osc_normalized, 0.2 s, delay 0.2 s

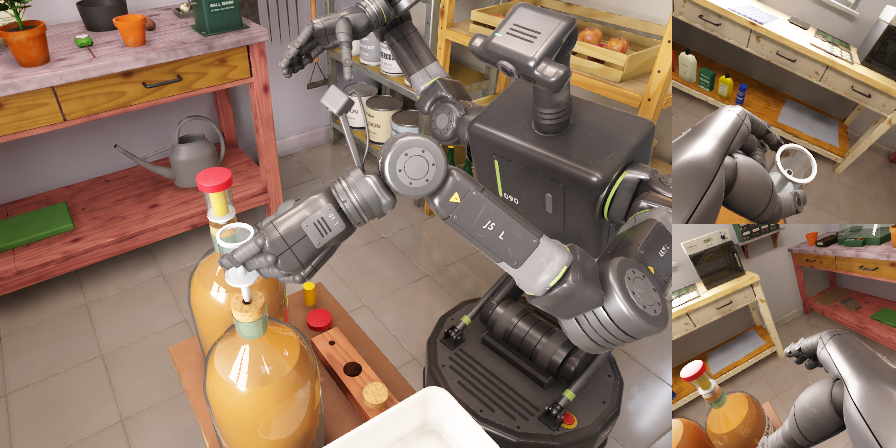R 439 -285 481, 68 41 -60, 56 -83 7, 96, tips 15 -12 123, 21 106 124, 4 106 125, -13 107 122, -28 104 102. L 760 -11 417, 36 -76 -55, -90 -44 1, 23, tips 16 -20 124, 16 -72 125, 6 -45 63, -10 -43 56, -22 -42 51. Camera 957 443 800, -48 -64 -59, -78 62 -4

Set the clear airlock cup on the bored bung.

[0.000, 0.000, 0.000, 0.000, 0.000, 0.000, -1.00, 0.000, 0.000, 0.000, 0.000, 0.000, 0.000, 0.000, 0.000, 0.000, 0.000, 0.000, 0.000, 0.000, 0.000, 0.000, -0.005, -0.001, -0.049, 0.000, 0.000, 0.000, 0.83, 0.000, 0.000, 0.000, 0.000, 0.000, 0.000, 0.000, 0.000, 0.000, 0.000, 0.000, 0.000, 0.000, 0.000, 0.000]
